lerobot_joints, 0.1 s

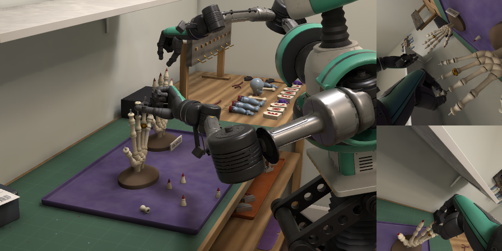R joints 20 104 7 136 51 -92 90, 458 -399 303, 27 -28 -92, 64 -66 39, 11, tips 15 29 124, 15 65 125, 6 44 74, -10 40 66, -21 39 60. L joints 84 21 -95 111 -27 -44 11, 526 -167 221, 98 -18 1, 18 98 -6, 1, tips 17 -35 125, 17 -57 126, 7 -45 63, -10 -43 56, -22 -42 51. Torso joints 195. Base. Camera 489 1299 644, -6 -95 -31, -100 5 3
{"right_j1.pos": 19.6, "right_j2.pos": 103.7, "right_j3.pos": 7.1, "right_j4.pos": 136.4, "right_j5.pos": 51.0, "right_j6.pos": -92.3, "right_j7.pos": 90.1, "right_grip.pos": 11, "right_thumb_x.pos": 15.2, "right_thumb_y.pos": 28.6, "right_thumb_z.pos": 124.4, "right_index_x.pos": 14.9, "right_index_y.pos": 65.0, "right_index_z.pos": 125.3, "right_middle_x.pos": 6.3, "right_middle_y.pos": 43.8, "right_middle_z.pos": 74.2, "right_ring_x.pos": -10.1, "right_ring_y.pos": 40.1, "right_ring_z.pos": 65.7, "right_little_x.pos": -21.1, "right_little_y.pos": 39.0, "right_little_z.pos": 59.6, "left_j1.pos": 83.6, "left_j2.pos": 21.0, "left_j3.pos": -94.8, "left_j4.pos": 110.9, "left_j5.pos": -26.8, "left_j6.pos": -44.4, "left_j7.pos": 11.2, "left_grip.pos": 1, "left_thumb_x.pos": 17.2, "left_thumb_y.pos": -34.6, "left_thumb_z.pos": 124.8, "left_index_x.pos": 16.7, "left_index_y.pos": -56.6, "left_index_z.pos": 126.1, "left_middle_x.pos": 6.8, "left_middle_y.pos": -44.7, "left_middle_z.pos": 62.8, "left_ring_x.pos": -10.4, "left_ring_y.pos": -42.9, "left_ring_z.pos": 56.0, "left_little_x.pos": -22.1, "left_little_y.pos": -42.1, "left_little_z.pos": 50.5, "t1.pos": 194.9, "forward.pos": 0.0, "left.pos": 0.0, "turn_left.pos": 0.0}

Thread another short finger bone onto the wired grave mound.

{"right_j1.pos": 19.5, "right_j2.pos": 103.7, "right_j3.pos": 7.1, "right_j4.pos": 136.3, "right_j5.pos": 51.0, "right_j6.pos": -92.3, "right_j7.pos": 90.1, "right_grip.pos": 11, "right_thumb_x.pos": 15.3, "right_thumb_y.pos": 28.2, "right_thumb_z.pos": 124.4, "right_index_x.pos": 14.8, "right_index_y.pos": 64.8, "right_index_z.pos": 125.3, "right_middle_x.pos": 6.2, "right_middle_y.pos": 43.9, "right_middle_z.pos": 74.4, "right_ring_x.pos": -10.2, "right_ring_y.pos": 39.9, "right_ring_z.pos": 65.3, "right_little_x.pos": -20.7, "right_little_y.pos": 39.1, "right_little_z.pos": 59.6, "left_j1.pos": 81.7, "left_j2.pos": 20.9, "left_j3.pos": -95.0, "left_j4.pos": 109.9, "left_j5.pos": -29.3, "left_j6.pos": -44.0, "left_j7.pos": 12.0, "left_grip.pos": 0, "left_thumb_x.pos": 18.9, "left_thumb_y.pos": -45.6, "left_thumb_z.pos": 121.7, "left_index_x.pos": 17.9, "left_index_y.pos": -47.4, "left_index_z.pos": 123.1, "left_middle_x.pos": 6.8, "left_middle_y.pos": -44.7, "left_middle_z.pos": 62.7, "left_ring_x.pos": -10.5, "left_ring_y.pos": -43.2, "left_ring_z.pos": 55.9, "left_little_x.pos": -21.6, "left_little_y.pos": -41.7, "left_little_z.pos": 50.7, "t1.pos": 194.9, "forward.pos": 0.0, "left.pos": 0.0, "turn_left.pos": 0.0}
